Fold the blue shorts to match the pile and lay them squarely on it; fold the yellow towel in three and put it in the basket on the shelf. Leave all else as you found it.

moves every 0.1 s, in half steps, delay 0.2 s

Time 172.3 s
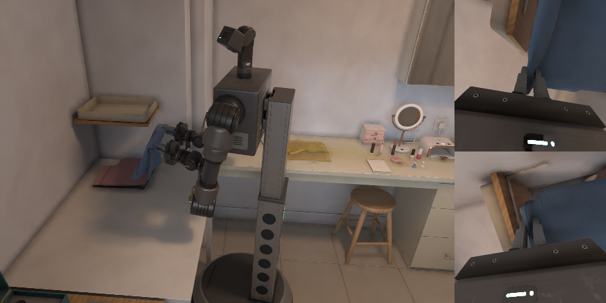C526 R419688696405486529486599504012e528707718 L416688646409486539487599506014e482710559

hold
hold
hold
hold
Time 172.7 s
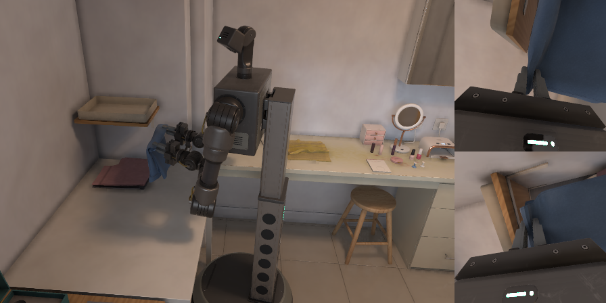C526 R419688696405486529486599504012e528707718 L416688646409486539487599506014e482710559

hold
hold
hold
hold
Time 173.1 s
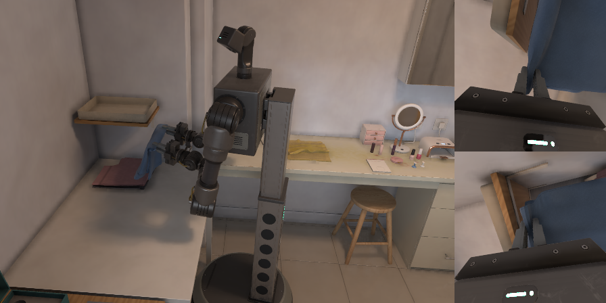C526 R419688696405486529486599504012e528707718 L416688646409486539487599506014e482710559

hold
hold
hold
hold
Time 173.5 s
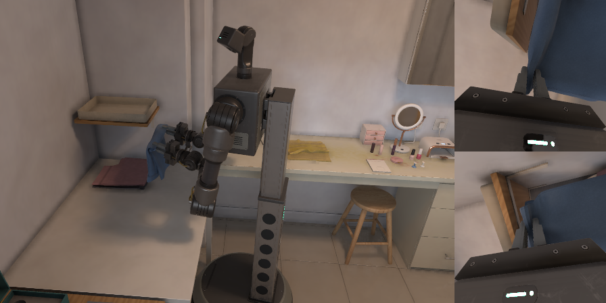C526 R419688696405486529486599504012e528707718 L416688646409486539487599506014e482710559

hold
hold
hold
hold
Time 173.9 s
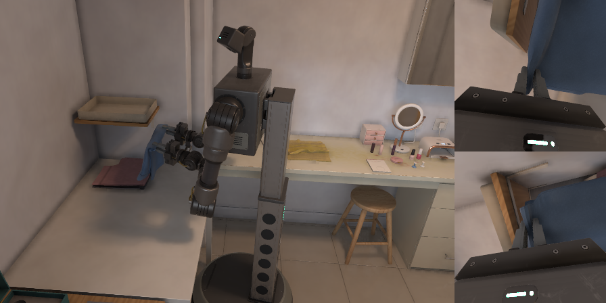C526 R419688696405486529486599504012e528707718 L416688646409486539487599506014e482710559

hold
hold
hold
hold
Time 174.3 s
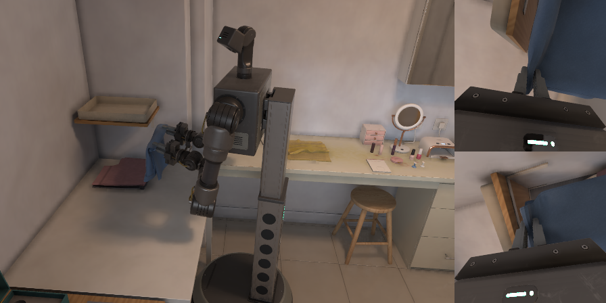C526 R419688696405486529486599504012e528707718 L416688646409486539487599506014e482710559

hold
hold
hold
hold
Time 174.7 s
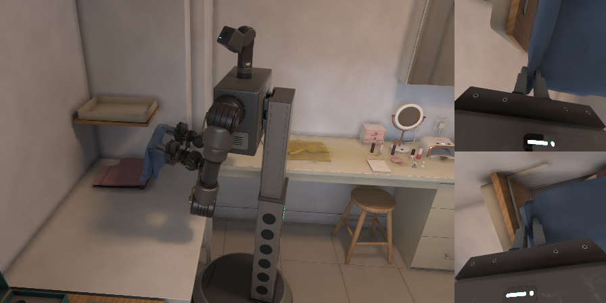C526 R419688696405486529486599504012e528707718 L416688646409486539487599506014e482710559

hold
hold
hold
hold
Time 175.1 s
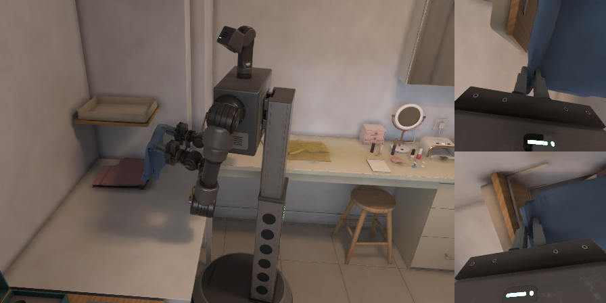C526 R419688696405486529486599504012e528707718 L416688646409486539487599506014e482710559

hold
hold
hold
hold
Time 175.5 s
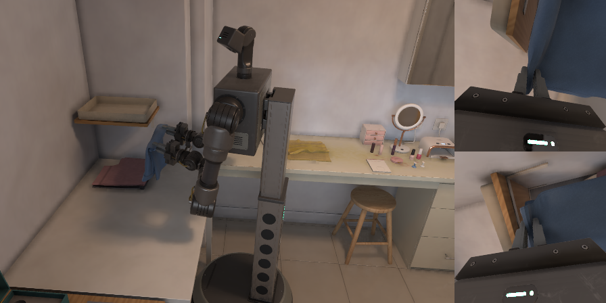C526 R419688696405486529486599504012e528707718 L416688646409486539487599506014e482710559

hold
hold
hold
hold
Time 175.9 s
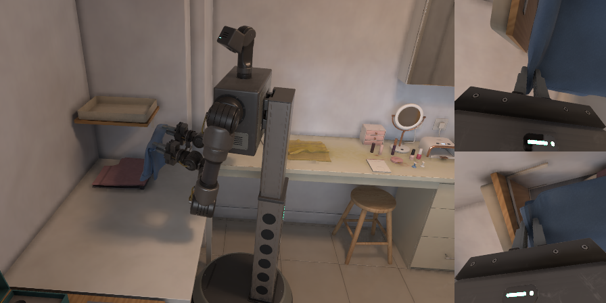C526 R419688696405486529486599504012e528707718 L416688646409486539487599506014e482710559

hold
hold
hold
hold
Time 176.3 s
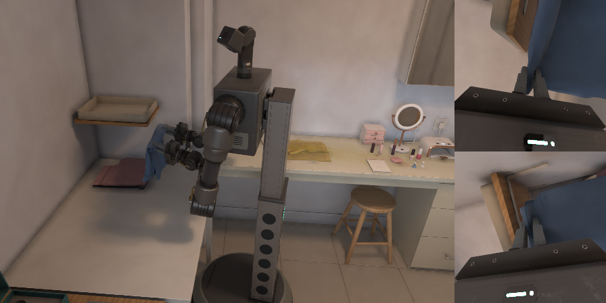C526 R419688696405486529486599504012e528707718 L416688646409486539487599506014e482710559

hold
hold
hold
R490502502 L490502502
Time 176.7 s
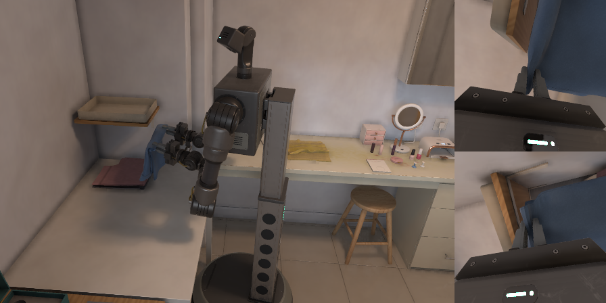C526 R419688696405486529486599504012e528707718 L416688646409486539487599506014e482710559

R480504503 L480504503
R468508504 L468508504500498500500
R462510506500498500500 L462510506
R454510508 L456510506
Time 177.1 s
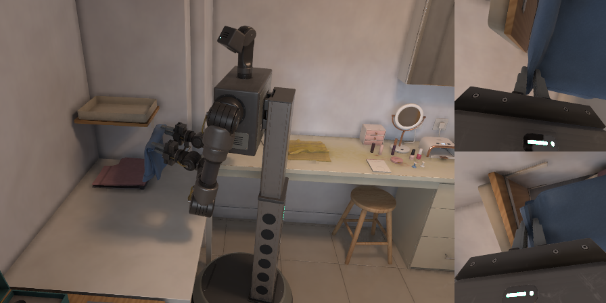C526 R415689697405485529486599504012e525707718 L412689646409486539487599506014e480710560

R452510508500498498500 L452510508500498500500
R446508507500498498500 L448508507
R442506507e454490508 L444506507
R437504509500498500500 L439504509
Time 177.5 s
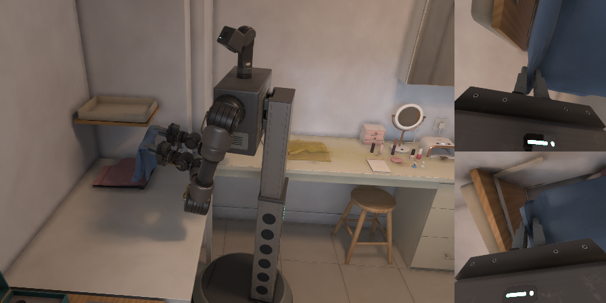C526 R405691698405486527487599504012e518706718 L402691648408486538487599506014e474708562

R435504509 L435504509
R435504509 L437502509e455484510
R435502509 L440502507
R440500507 L442500507
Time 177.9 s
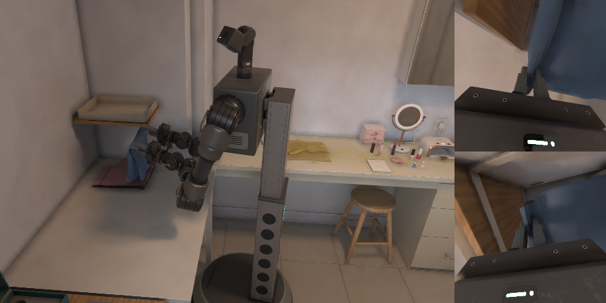C526 R392692700405486527486599504012e508704718 L390692650409486538487599506014e466705564

R444500505 L444502507
R450500508 L450500506
R454500508e460486498 L456500506
R462500504 L464498504
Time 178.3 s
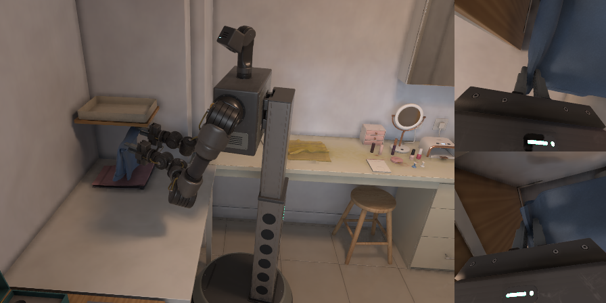C526 R380692702405486527486599504012e499702715 L378692651409486538487599506014e459702566

R470498505 L470500503
R484498503
L496498500
hold
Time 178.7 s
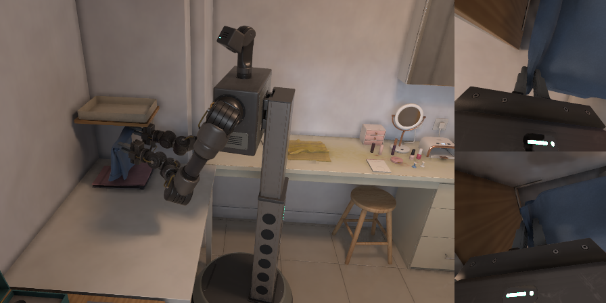C526 R373692703405486527487599504012e493700715 L372693652409486538487599506014e456701568

R502498498
hold
hold
L500500498
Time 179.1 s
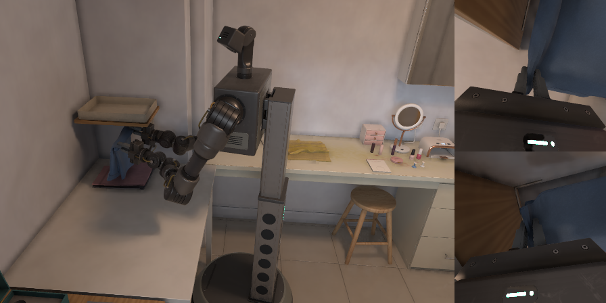C526 R373692703405486527487599504012e493700715 L372692652409486538487599506014e456701568

hold
hold
hold
hold
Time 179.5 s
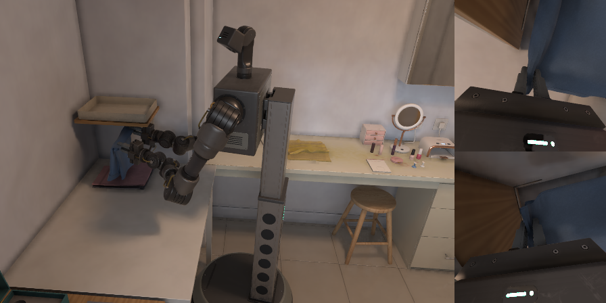C526 R373692703405486527487599504012e493700715 L372692652409486538487599506014e456701567

hold
hold
hold
hold
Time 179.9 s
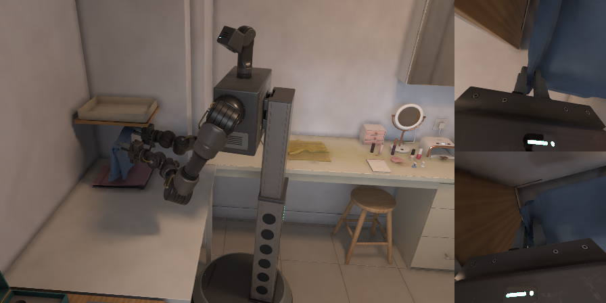C526 R373692703405486527487599504012e493700715 L372692652409486538487599506014e456701567

hold
hold
hold
hold
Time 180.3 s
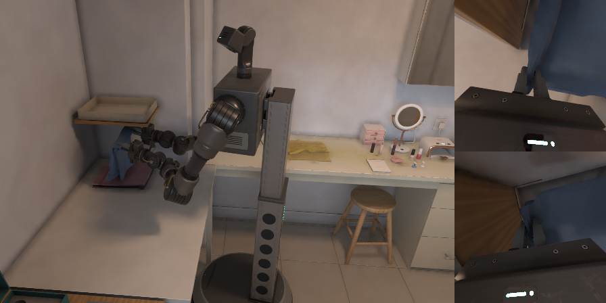C526 R373692703405486527487599504012e493700715 L372692652409486538487599506014e456701567

hold
hold
hold
hold
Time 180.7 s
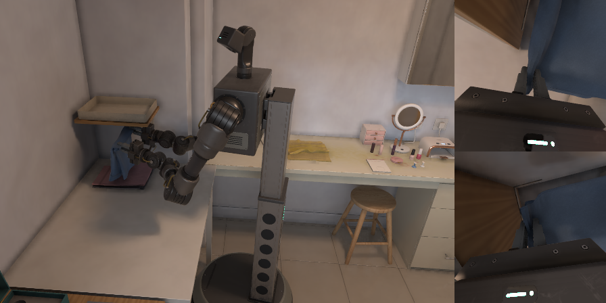C526 R373692703405486527487599504012e493700715 L372692652409486538487599506014e456701567

hold
hold
hold
hold
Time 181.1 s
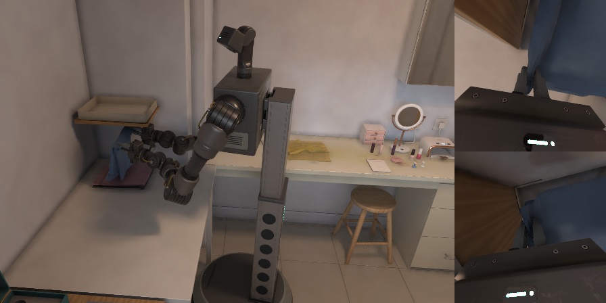C526 R373692703405486527487599504012e493700715 L372692652409486538487599506014e456701567

hold
hold
hold
hold
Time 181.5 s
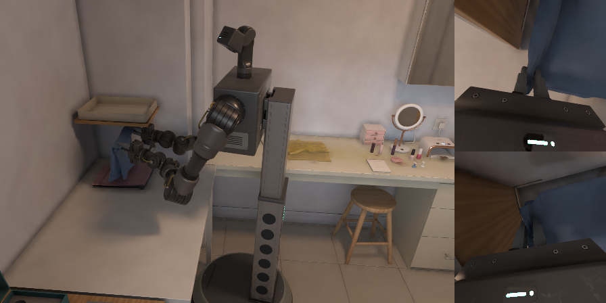C526 R373692703405486527487599504012e493700715 L372692652409486538487599506014e456701567

hold
hold
hold
hold
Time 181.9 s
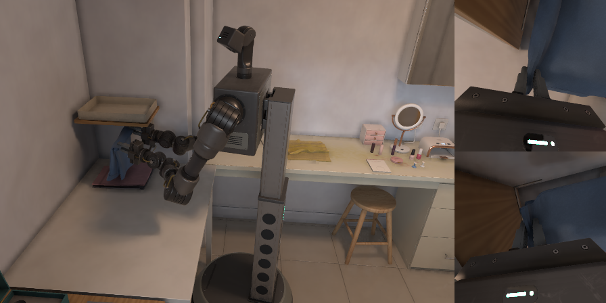C526 R373692703405486527487599504012e493700715 L372692652409486538487599506014e456701567

hold
hold
R490500502 L490498502
R480500503 L480498503
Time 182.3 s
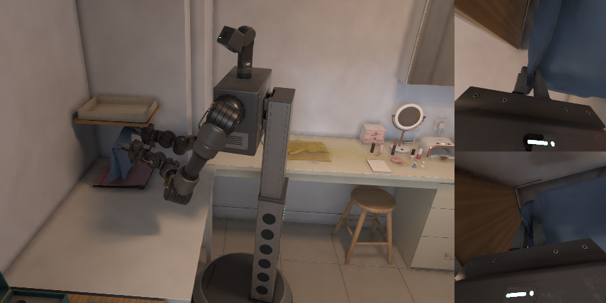C526 R373692703405486527487599504012e493700715 L372692652409486538487599506014e456701567

R468498506 L468498504
R462498508 L462500506
R456498508 L456500508
R452498508 L452500508
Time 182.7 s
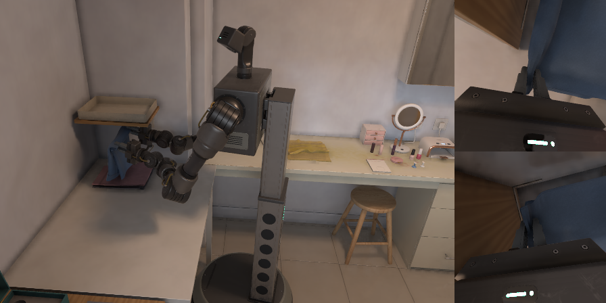C526 R368692704405486527487599504012e489699713 L366692653409486538487599506014e453699570

R448498507 L448498507
R443498509 L444498507
R441500509e451472486 L441498509
R443500509 L443500509
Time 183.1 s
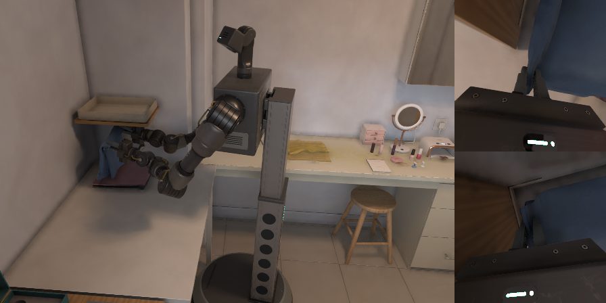C526 R357692705405486527486599504012e481695709 L355692655409486538487599506014e448695574

R445498509 L447500509
R449498510 L450498508
R456498508 L456498508
R460498506 L460498506
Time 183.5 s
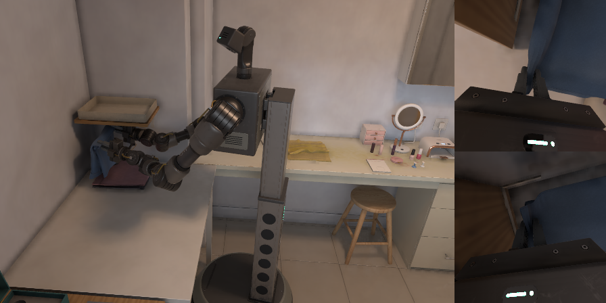C526 R345692707405486527486599504012e470689705 L344692657409486538487599506014e442690580

R466498506 L468498504
R474498505 L474498503
R486498503 L486498501
hold
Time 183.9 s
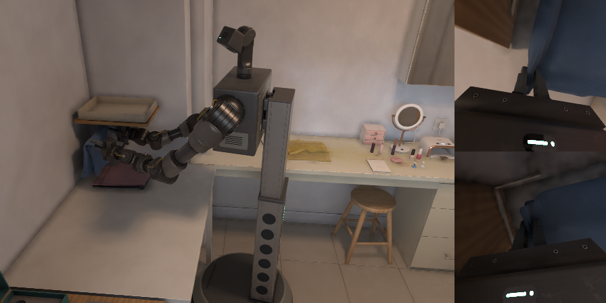C526 R338693709405486527487599504012e463683700 L336692658409486538487599506014e439686585

hold
L502498500
hold
hold
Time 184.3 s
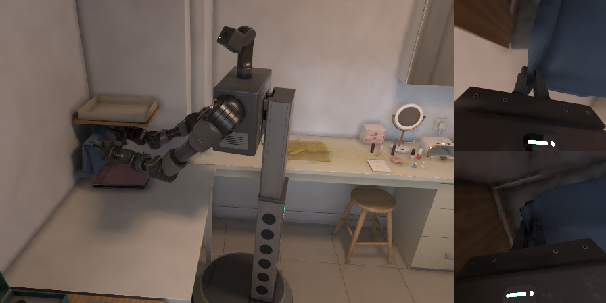C526 R337692709405486527487599504012e462683699 L336692658409486538487599505014e439686586

hold
hold
hold
hold
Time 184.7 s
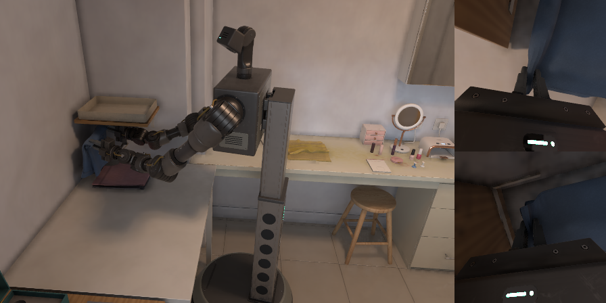C526 R337693709405486527487599504012e462683699 L336693658409486538487599505014e439686586

hold
hold
hold
hold
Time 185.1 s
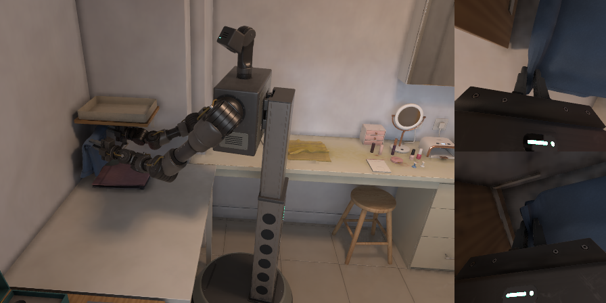C526 R337693709405486527487599504012e462683699 L336693658409486538487599505014e439686586

hold
hold
hold
hold
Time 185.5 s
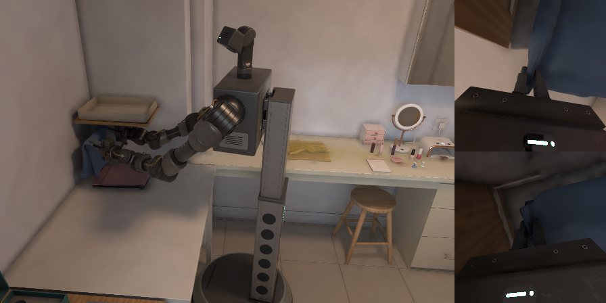C526 R337693709405486527487599504012e462683699 L336693658409486538487599505014e439686586

hold
hold
hold
hold
